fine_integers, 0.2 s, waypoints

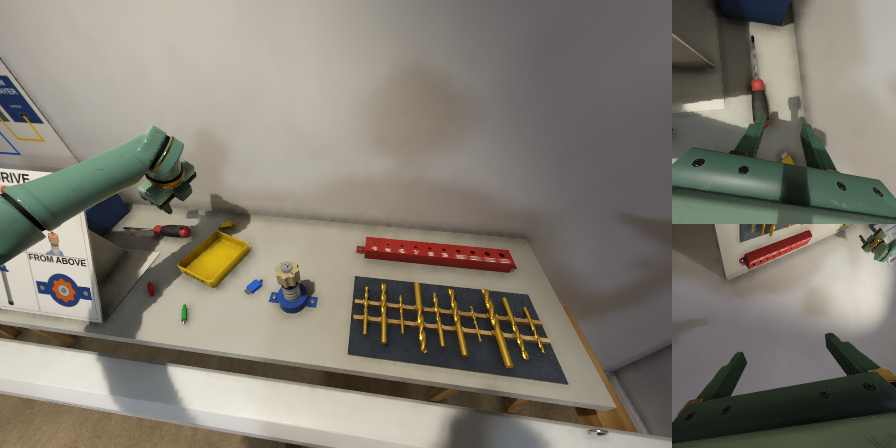R 290 -521 302, 84 52 -17, -44 83 35, 110. L 608 471 113, 34 41 -85, 92 -32 21, 48. Base. Camera 145 10 524, 72 9 -69, 12 -99 0
28987,-52132,30230,-1697,17800,6670,11000,60817,47115,11348,-23184,-17454,-8058,4829,0,0,0

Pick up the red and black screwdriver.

28995,-52134,30245,-1698,17800,6675,11000,60280,48862,10017,-21531,-18265,-6942,4829,-3,-26,-1
